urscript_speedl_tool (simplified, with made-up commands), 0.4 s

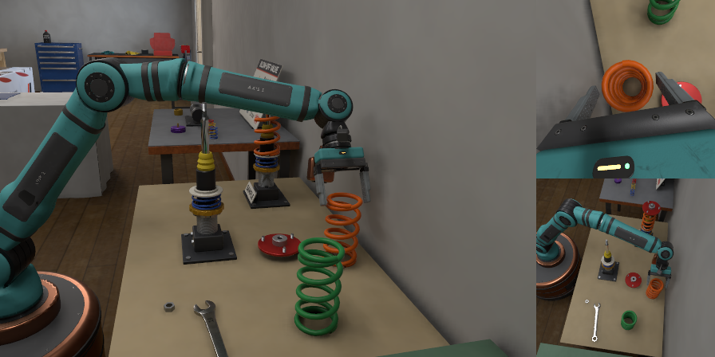R 191 367 914, 12 85 -52, -98 1 -22, 99. Camera 529, 1 33 94, 100 -3 0

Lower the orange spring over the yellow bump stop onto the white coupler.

speedl(in_tool([0.000, 0.003, 0.001, 0.01, 0.00, -0.02]), a=5)
rq_move(69)
